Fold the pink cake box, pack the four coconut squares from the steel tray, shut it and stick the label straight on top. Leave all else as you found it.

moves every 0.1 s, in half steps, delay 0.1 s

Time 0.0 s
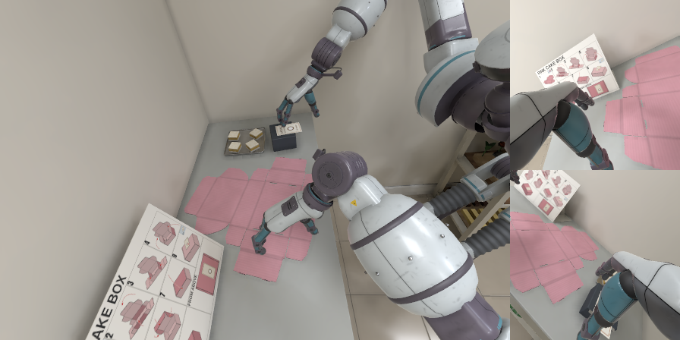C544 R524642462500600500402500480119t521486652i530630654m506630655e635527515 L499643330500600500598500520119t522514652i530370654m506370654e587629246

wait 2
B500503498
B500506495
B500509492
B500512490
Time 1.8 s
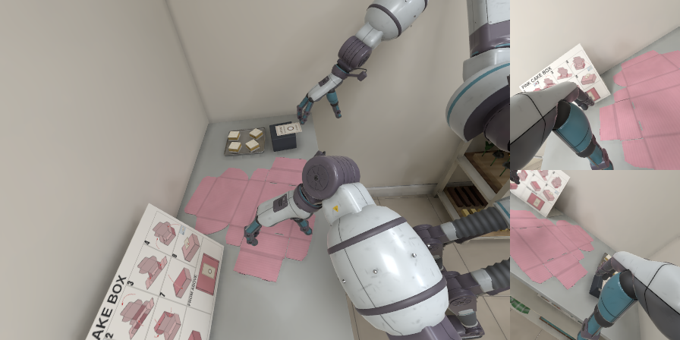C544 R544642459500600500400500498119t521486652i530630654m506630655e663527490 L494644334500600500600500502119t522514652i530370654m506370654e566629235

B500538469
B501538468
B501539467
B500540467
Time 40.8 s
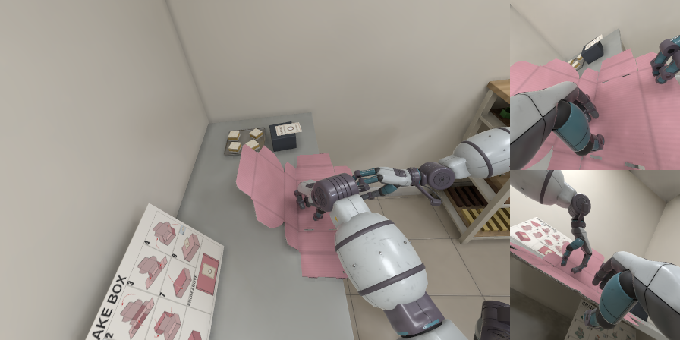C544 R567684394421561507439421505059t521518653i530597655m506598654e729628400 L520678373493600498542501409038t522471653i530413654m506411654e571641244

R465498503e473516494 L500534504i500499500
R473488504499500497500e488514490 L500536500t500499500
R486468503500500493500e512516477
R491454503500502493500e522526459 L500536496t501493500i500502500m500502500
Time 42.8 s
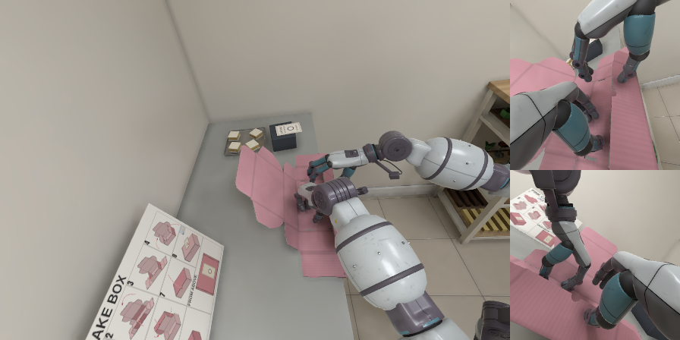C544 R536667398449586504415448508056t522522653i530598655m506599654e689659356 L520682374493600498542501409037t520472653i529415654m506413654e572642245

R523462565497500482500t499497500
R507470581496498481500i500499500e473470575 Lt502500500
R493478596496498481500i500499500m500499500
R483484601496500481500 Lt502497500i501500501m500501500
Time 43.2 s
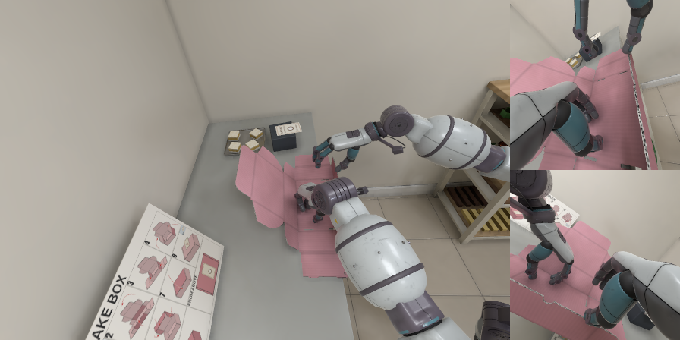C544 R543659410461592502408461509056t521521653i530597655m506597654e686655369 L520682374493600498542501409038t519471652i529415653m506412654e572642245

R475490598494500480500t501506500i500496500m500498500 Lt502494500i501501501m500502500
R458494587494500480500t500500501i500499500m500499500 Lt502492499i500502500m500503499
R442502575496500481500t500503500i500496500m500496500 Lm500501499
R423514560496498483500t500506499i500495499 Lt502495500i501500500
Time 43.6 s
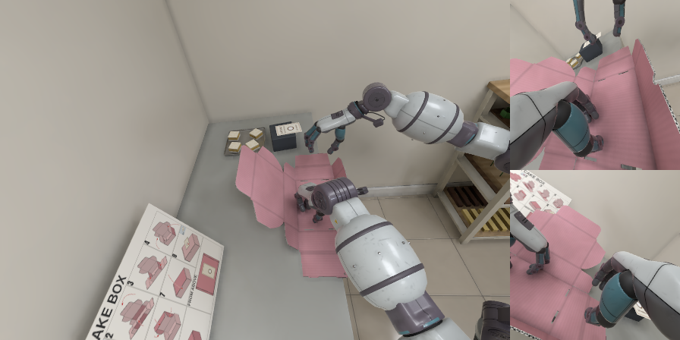C544 R538656430475597498404475510051t522524653i530594655m506595654e674645386 L520682374493600498542501409037t520472652i529415654m506414654e572642245

R410522547496498483500t501520496i500487497m500493498 Lt502496500i501500500m500499500
R408530536496500483500t500501500i500499500m500498500 Li501499501
R412538526498500484500t500502500i500498500m500498500
R422552514499500487500t499490502i500505502m500501501
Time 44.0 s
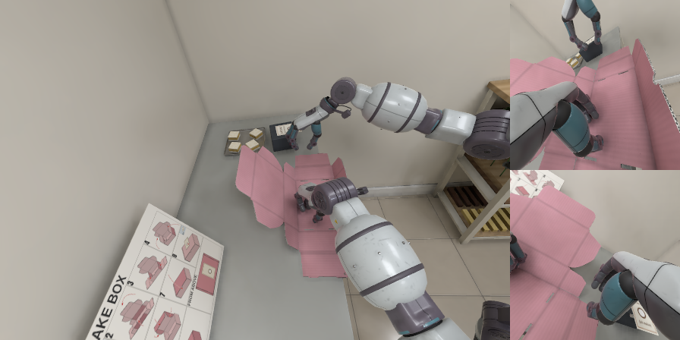C544 R522660441488599494401488509032t522535651i530585653m506590653e652633394 L520682374493600498542501409037t520472652i530415654m506414654e572642245

R432558506502500489500 L499536497t502496500
R458542502t500495501 Lt502497500
R482516503 Lm500499501
R496508502502500501500 Lt501498501
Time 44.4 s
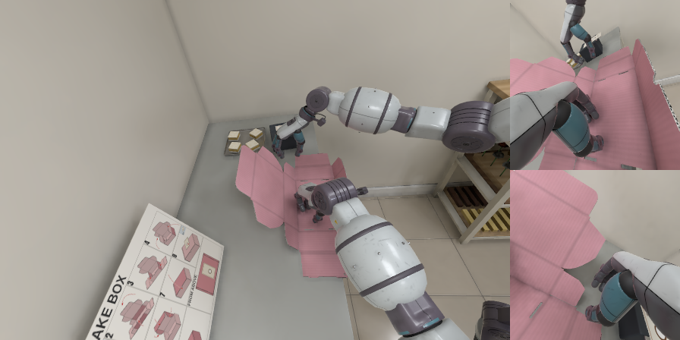C544 R509670442496600493400497509044t521526653i530590655m506590654e636624393 L520682374493600498542501409037t520472652i530416654m506414654e572642245

R497506501500500500500
Li500497501
hold
Lt502499500
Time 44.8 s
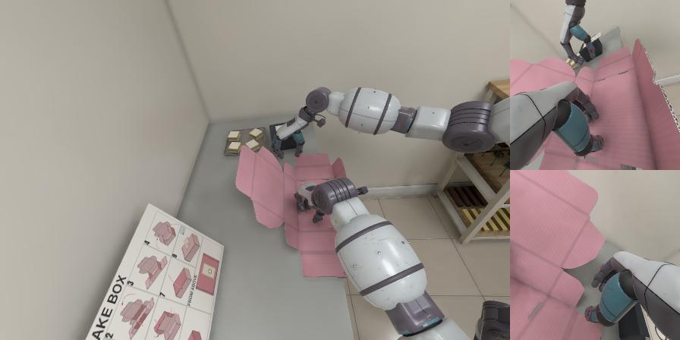C544 R509670442496600493400496509045t521525653i530590655m506590654e636625393 L520682374493600498542501409037t520472653i530416654m506413655e572641245

R495506504
R491506506
R488506507
hold
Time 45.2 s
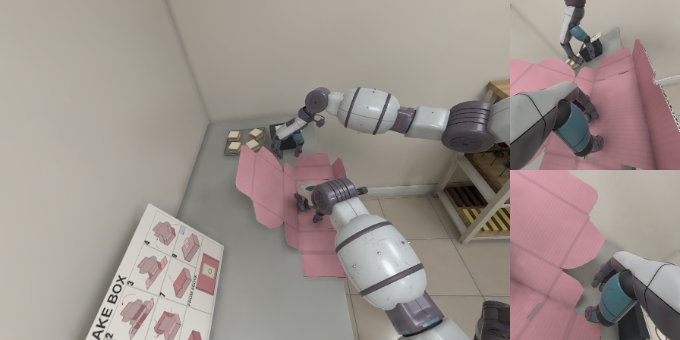C544 R508670443496600493400496509045t521525653i530590655m506590654e635624393 L520682374493600498542501409038t520472653i529416654m506413655e572642245

R495506504
hold
hold
R486532496500498496500 Lm500499500
R481558485498496492500
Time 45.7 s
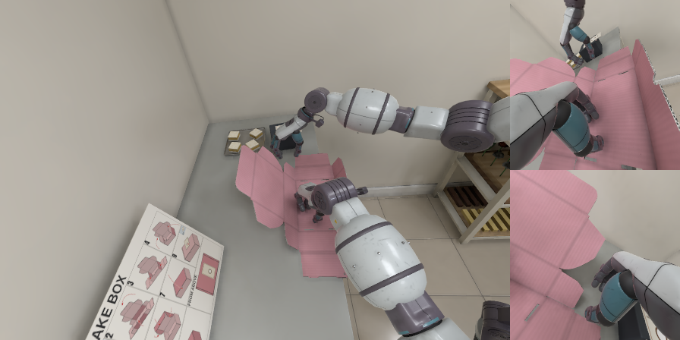C544 R508671443496600494400496509045t521525653i530590655m506590654e634624393 L520682374493600498542501409038t520472653i529416654m506413655e572642245

R497550475494496491500
R519524470493498493500
R535510475492500497500
R542510482491500499500
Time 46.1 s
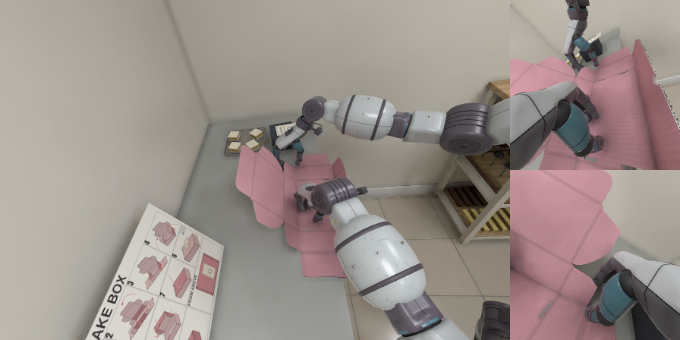C544 R510678437501599490400502506045t521525653i530590655m506590654e633624391 L520682374493600498542501409038t520473653i530416654m506412655e572641245

R547508490488500500500
R548506493487500501500
R547506490486502503500e546534492
R546504484482502505500
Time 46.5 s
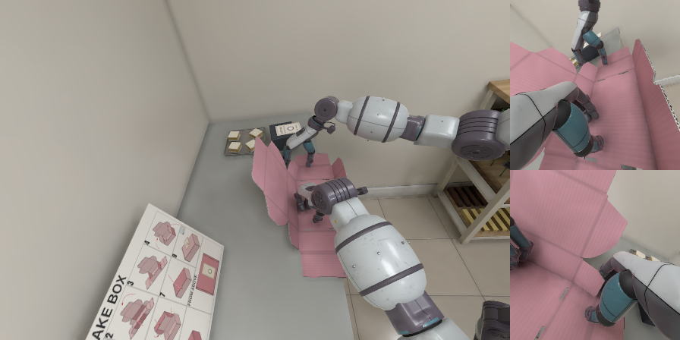C544 R519678434500599484400501507045t521525653i530591655m506590654e643631391 L520682374493600498542501409038t520473653i529416654m506412655e572641245

R542504479478500508500
R536500478476502508500i501499499
R513486473476502508500
R489474469478502508500
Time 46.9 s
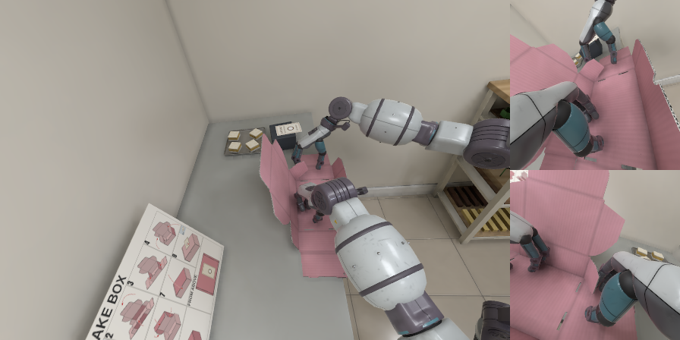C544 R528678428494595470400496508046t521525653i530592655m506590654e653638388 L520682374493600498542501409038t520472653i529416654m506412655e572642245

R480478456494502506500i500499500
R485496445509502504500i500499500
R482514439521502504500
R475524443530502505500
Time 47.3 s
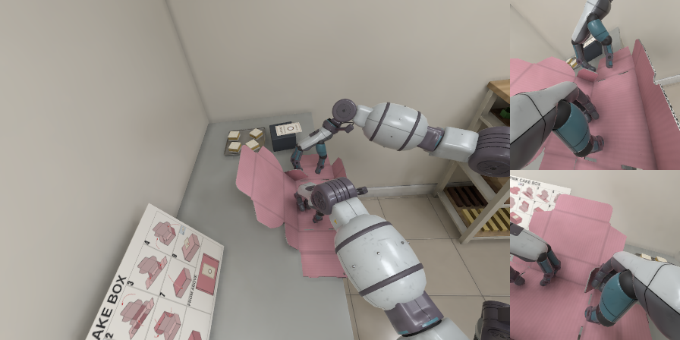C544 R526673417488594468401491510045t521525653i530590654m506590654e655642383 L520682374493600498542501409038t520473653i529416654m506412655e572642245

R463534450532500506500
R458534461529500507500
R486500489508502505500
R522460514488502504500i500501501
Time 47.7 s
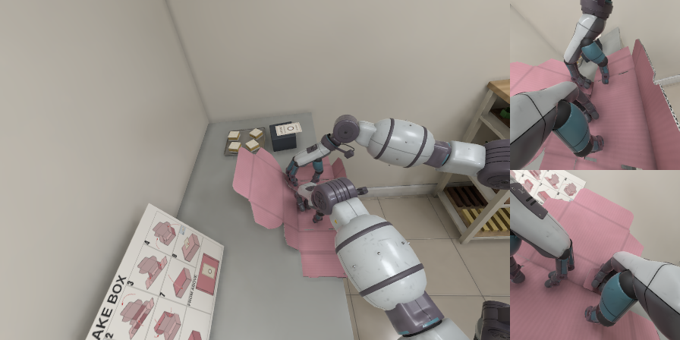C544 R519678408484598488402485509044t521525653i530589654m506590654e657647375 L520682374493600498542501409038t520472653i529416654m506412655e572642245

R543440530481500504500
R550444532482500505500e531500518
R555452536490500508500
R563462538499502509500
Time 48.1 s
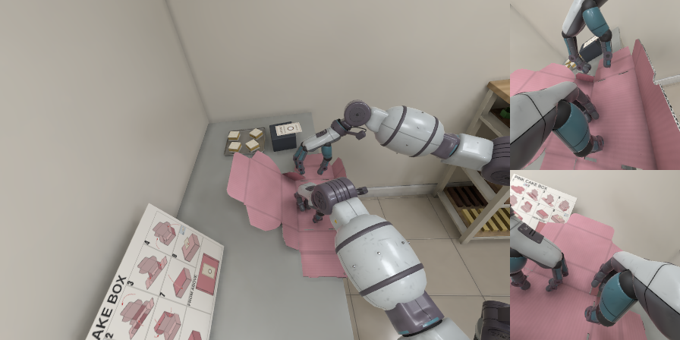C544 R529665413479595478403481512045t521525653i530591655m506590654e663647378 L520682374493600498542501409038t520473653i529416654m506412655e572642245

R573476545510502511500
R580486549517502514500
R583498551518502516500
R583508551518502516500e595512485
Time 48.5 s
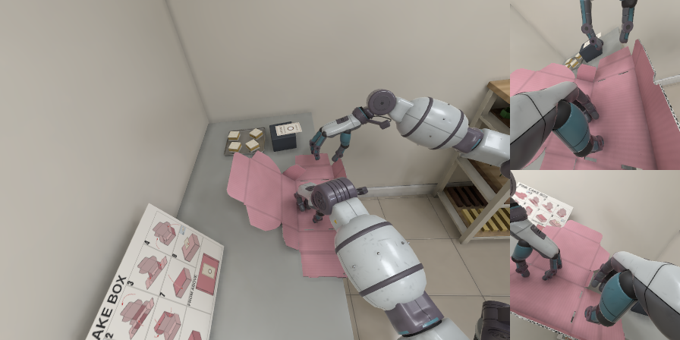C544 R545659422469594487405470511045t521525653i530591655m506590654e679650380 L520682374493600498542501409038t520472653i530416654m506412655e572642245

R580524549518502516500e591512477
R573534545518502516500e586510474
R565550535514502516500e577510469
R555560526509502515500e565508466
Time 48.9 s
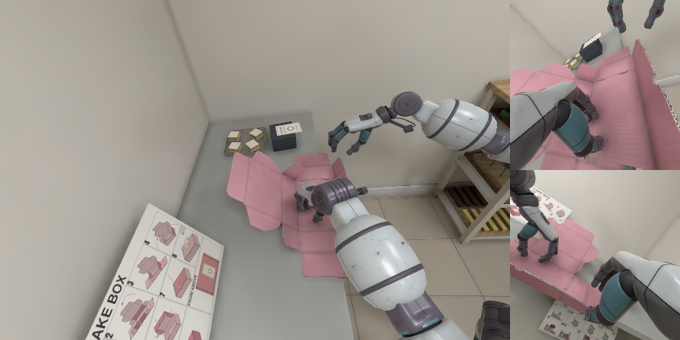C544 R562663432457590500410457507045t521525653i530591655m506590654e699652375 L520682374493600498542501409038t520472653i529416654m506412655e572642245

R545574515505500515500e552510460
R534574506503500514500
R519552503502500508500
hold
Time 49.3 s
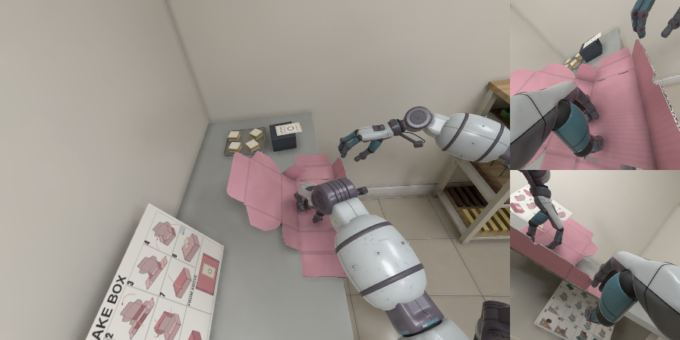C544 R571676434447585504415447506045t521525653i530591655m506590654e710654367 L520682374493600498542501409038t520472653i529416654m506412655e572642245

hold
R496506502
R496508500
R485522490499500502500
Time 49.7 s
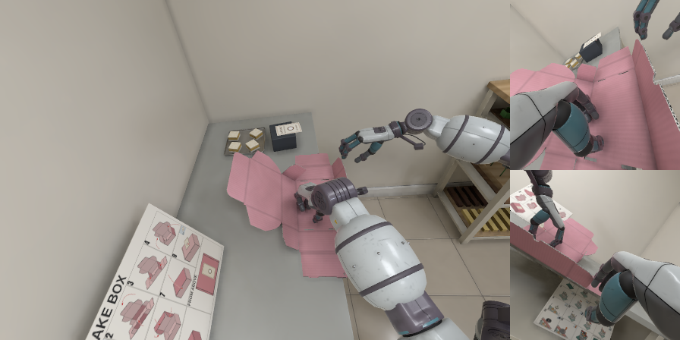C544 R572677435447585504416447506045t521525653i530591655m506590654e711654366 L520682374493600498542501409038t520472653i530416654m506412655e572642245

R472536480500500504500
R463538481
R454528487499500502500
R445514493495500497500
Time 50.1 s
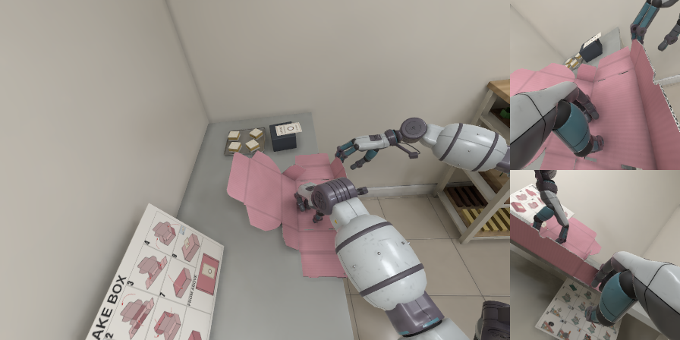C544 R566683431445583504417445506045t521525653i530590655m506590654e708656363 L520682374493600498542501409038t520472653i529416654m506412655e572642245

R441508493492500490500
R437500495489500484500m499500500
R439496492486500477500i500501499
R454492487487498472500e442490527
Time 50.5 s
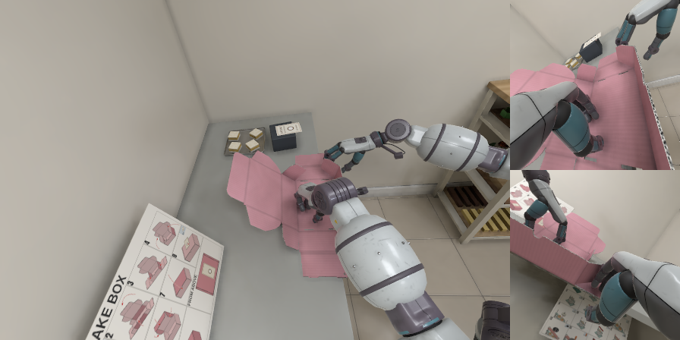C544 R554683429451587498413452509045t521525653i530590655m506590654e697656367 L520682374493600498542501409038t520472653i529416654m506412655e572642245

R470494481491496470500
R477494476492496471500m501500500
R480492475492498471500i500501500
R483494470494498472500
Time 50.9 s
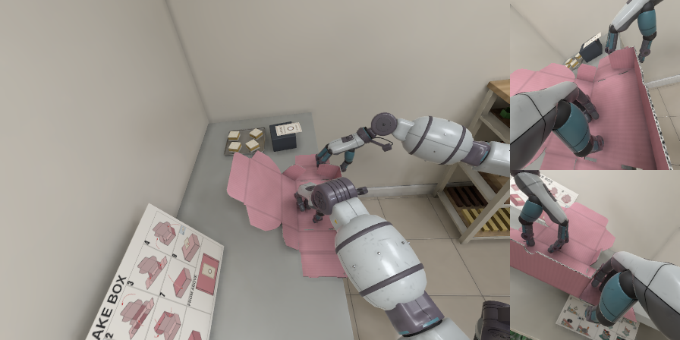C544 R549682424468594491405469510045t521525653i530590654m505590654e686654372 L520682374493600498542501409038t520473653i529416654m506412655e572642245

R487496465496496473500
R491496459497496475500i500501501
R496496455498498477500
R513498458501498484500
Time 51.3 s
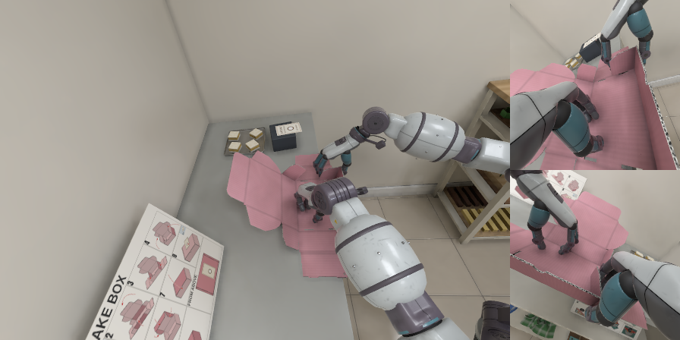C544 R547680415489599487401490509046t521525653i530592655m506590654e680651376 L520682374493600498542501409038t520473653i529416654m506412655e572642245

R532500466504498493500i500499500
R541500469507498497500e544514480
R536496473507500497500
R506464483507500500500i500498500
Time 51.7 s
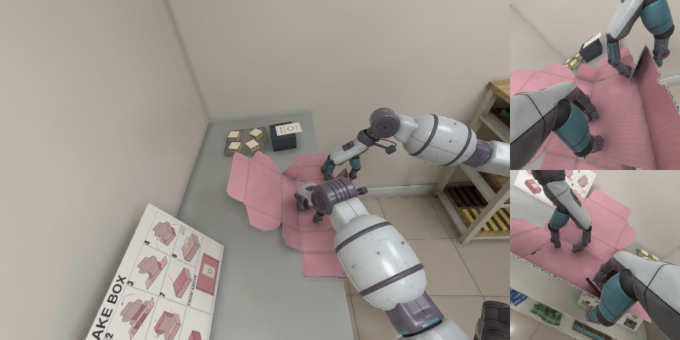C544 R554679407494599491400495508046t521525653i530592655m506590654e684653373 L520682374493600498542501409038t520473653i529416654m506412655e572642245

R476430496508500505500
R464418508509500508500i500498500
R469428518510500511500t500499500i500500499m500502500
R477440535507500519500t500497500i500503500m500503500
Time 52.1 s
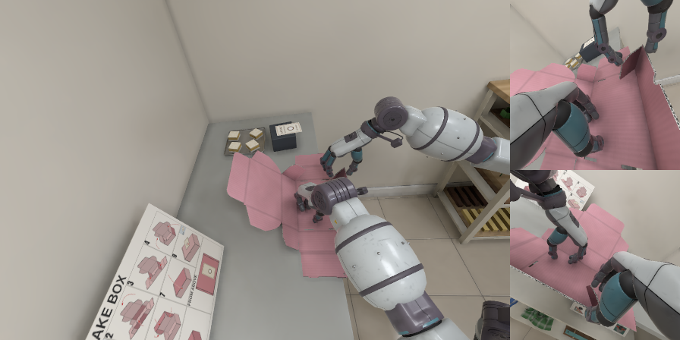C544 R551664406490599498401490508045t521525653i530590655m506590654e684653374 L520682374493600498542501409038t520472653i530416654m506412655e572642245

R487456553505500525500t500499500i500502500m500501500e510498506
R496474573504500531500t500496500i500504500m500503500e525500502
R501486584501500536500t500499500i500501500m500501500e535500501
R502496585501500539500t500496500i500504500m500504500e539502499
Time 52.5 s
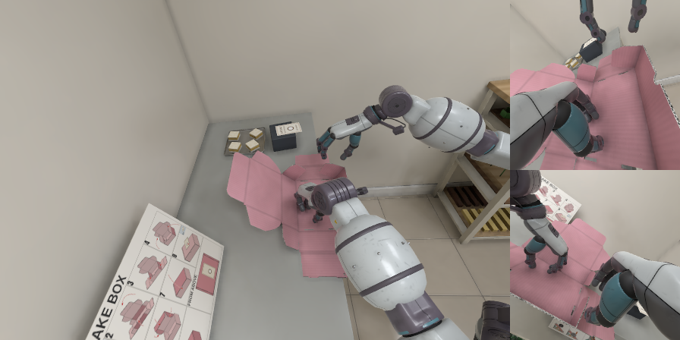C544 R549655416473596502404473507050t521523653i530593655m506593654e685652377 L520682374493600498542501409038t520472653i530416654m506412655e572642245

R504508579503500540500t500499500i500501500m500501500e537504495
R507520571504500538500t500496500i500504500m500504500e535506489
R510528561502500537500t500495500i500505500m500505500e531506485
R518546550502500537500e530512472
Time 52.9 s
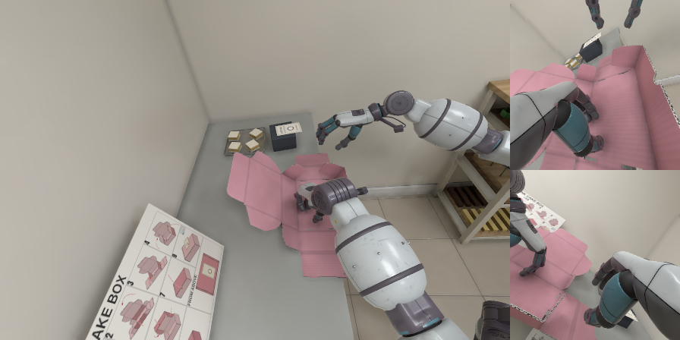C544 R549654432447585504415447506056t521520653i530596655m506596654e692652376 L520682374493600498542501409038t520472653i529416654m506412655e572642245

R527560536502502537500e520520454
R535580520502502534500e507530431
R537582509501502532500e488532419
R524558504501502520500
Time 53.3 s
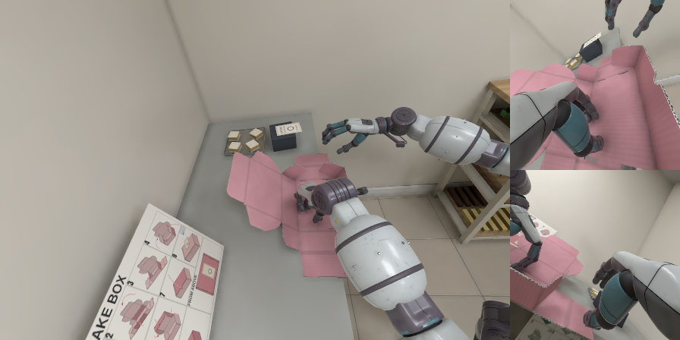C544 R554664440427568505432426504064t521516653i530600655m506601654e697656367 L520682374493600498542501409038t520473653i529416654m506412655e572642245

R505524503
hold
hold
hold
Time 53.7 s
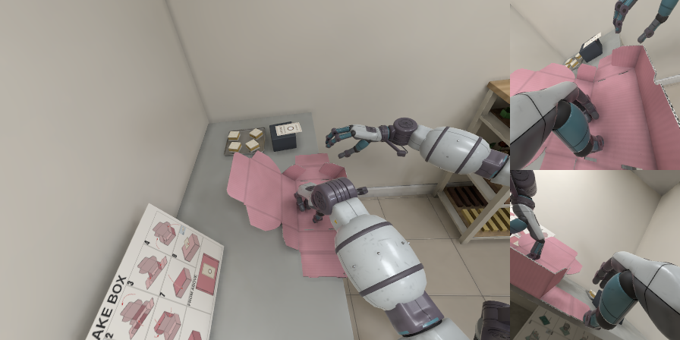C544 R557670440421561506440420504065t521516653i530600655m506601654e694658360 L520682374493600498542501409038t520472653i530416654m506412655e572642245

hold
hold
R499506502
hold
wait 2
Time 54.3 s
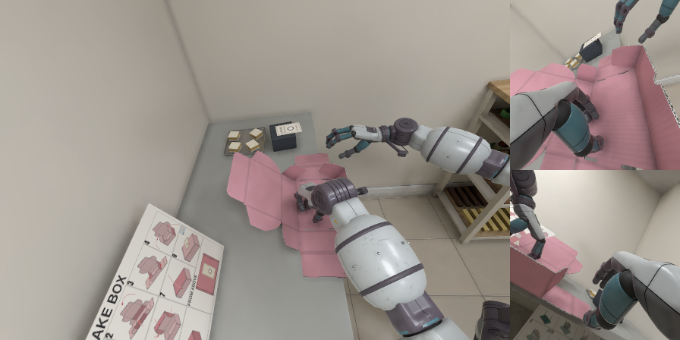C544 R558670440421561506439421504065t521516653i530600655m506601654e695658360 L520682374493600498542501409038t520472653i530416654m506412655e572642245

R489528502499500502500
R479550503498500506500
R473556502500500507500
R467548503500500507500e463500498
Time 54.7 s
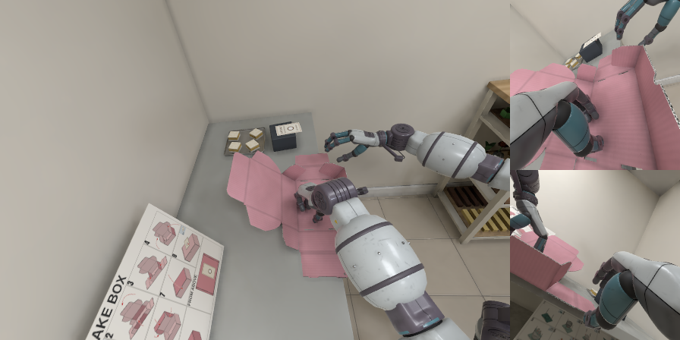C544 R556675440420559506441419505065t521516653i530600655m506601654e691659358 L520682374493600498542501409038t520472653i529416654m506412655e572642245

R462538504500500504500e472494513
R458528506501500503500e467494514
R449516505501500503500e456494510
R446508506499502502500e454494508
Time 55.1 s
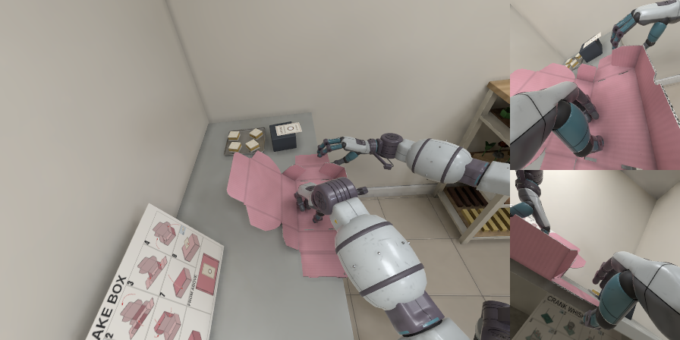C544 R547683441416555506445416504065t521516653i530600655m506601654e682658359 L520682374493600498542501409038t520472653i529416654m506412655e572642245

R463486509496504500500e480494509
R488470511493506500500e513498513
R500462512490506501500e526500515
R498462511488506500500
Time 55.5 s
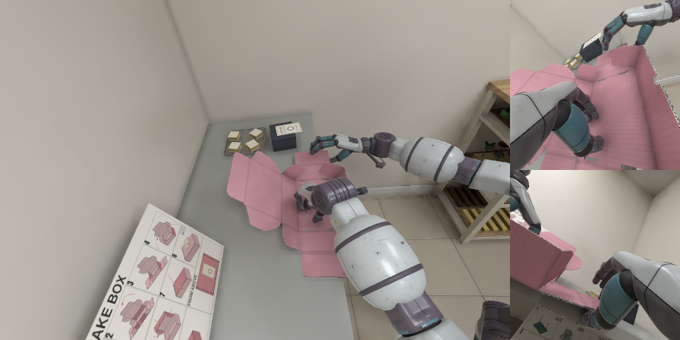C544 R542678442416554506447416509065t521515653i530600655m506601654e678657361 L520682374493600498542501409038t520473653i530416654m506412655e572642245

R490456505488508500500
R485456497487510499500t501501500
R483456494485510497500
R481456493485510497500t501502500
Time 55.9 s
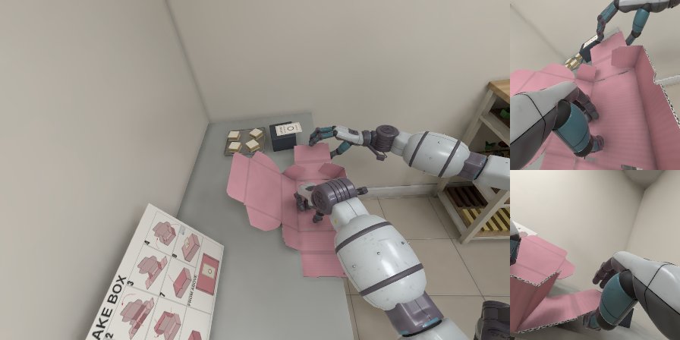C544 R541669443417555506447417519067t521514653i530600655m506601654e683657363 L520682374493600498542501409038t520472653i529416654m506412655e572642245

R479460484488508500500t501503500
R477464473493506500500e528492523
R476466468494504498500e532486532
R476466468495504497500e527484539
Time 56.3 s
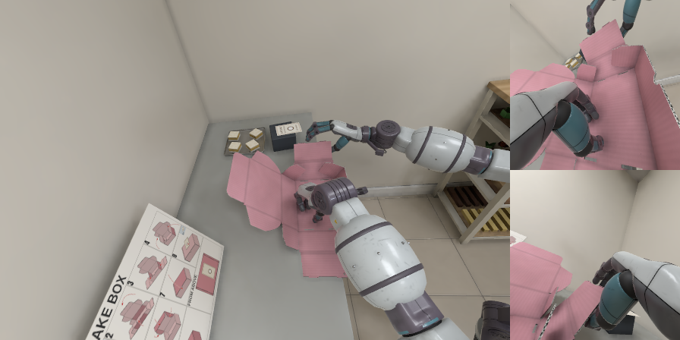C544 R537659439418556506447420529065t521515653i530600655m506601654e689656368 L520682374493600498542501409038t520472653i529416654m506412655e572642245

R474474462497502493500
R473484457501498491500
R470484454502496489500
R472482456501498487500t500502500i500499500m500499500
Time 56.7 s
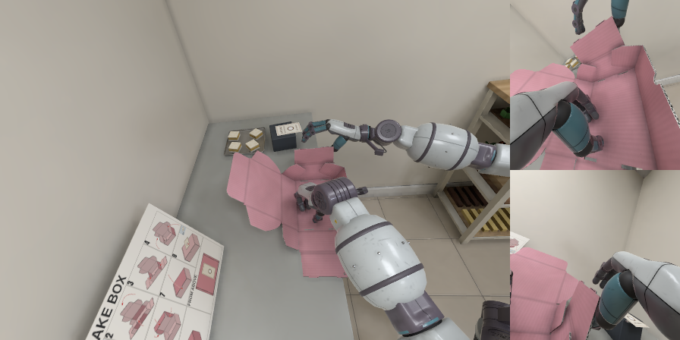C544 R532652429421560506444423530064t521516653i530600655m506601654e691654373 L520682374493600498542501409038t520472653i529416654m506412655e572642245

R484462478504496483500
R499442502507492478500t500509499i500494499m500497499
R510430518508490477500t501518498i500488499m500494499
R510434518506492475500t502521497i500486498m500492499e476478544 L499534497
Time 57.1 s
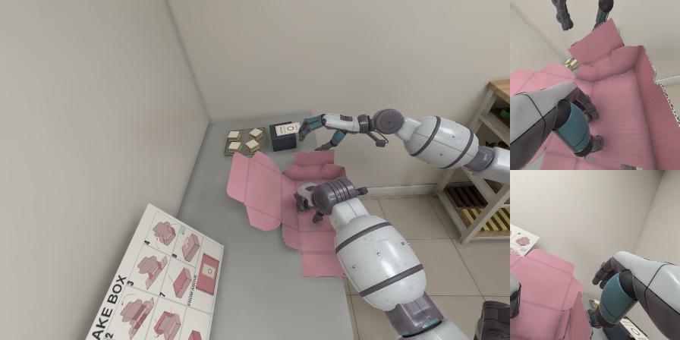C544 R530644424427569505434429525060t521519653i530598654m506599654e683656366 L520682374493600499542502409038t520472653i530415654m506412655e572642245

R505466503505490477500t502526494i500482497m500488498e482480539 L498514496500498500500t501500501i500496501m500499500
R498500484503488481500t501517496m500490499 L499488494500496500500m499500500
R496518476499486483500t498486503i500507502m500499501 L504456486502496501500m500501500
R501512477500486486500i500512503 L510428478503494502500i500499500m500501500
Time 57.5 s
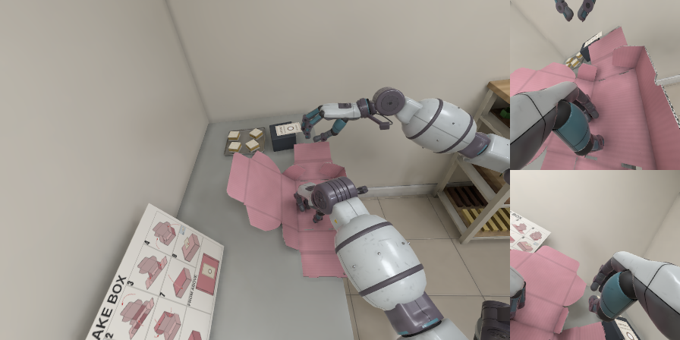C544 R531637423440580503421441516014t523548648i530578651m506586652e680652374 L520680373494600498543501410040t521472653i530412655m505411655e572642245

R506516473501486484500 L514432466502488501500
R504524472501488484500t500495501i500501501m500499501 L514450459503482499500m500499500
R500522474501488484500 L508462458504476500500t501503500i500497500m500497500
R497524475499486483500i500498500 L502474456506468502500
